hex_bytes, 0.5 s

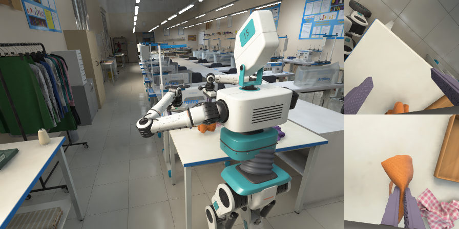R 260 526 1377, -2 99 10, -26 -10 96, 10. L 36 534 1138, 13 97 23, -88 0 48, 128. Base. Camera 743, -2 37 93, 100 5 0

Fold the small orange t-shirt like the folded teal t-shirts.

8028037E8800800800F52800800800800800800008800800800
